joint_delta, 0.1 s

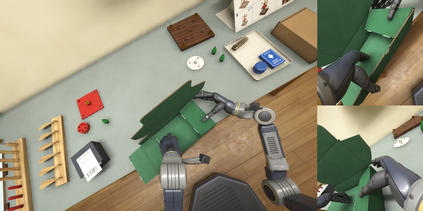R joints 0 23 16 88 62 -62 18, 599 -112 875, 22 95 -22, 98 -22 5, 96, tips 18 -11 123, 21 105 124, 4 106 125, -13 107 122, -28 104 102. L joints 2 42 -25 98 15 -109 14, 498 70 827, -17 5 -99, -95 26 17, 96, tips 15 9 122, 21 -106 124, 4 -107 125, -13 -107 122, -28 -104 102. Torso joints 440. Base. Camera 446 51 1484, 39 -2 -92, -47 -87 -18

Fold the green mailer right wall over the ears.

R499497500491508503479499t490496497i501498500m500500500r500500500l500500500 L497501503474513486498489t500499501i500500500m500511503 T499 B500500500
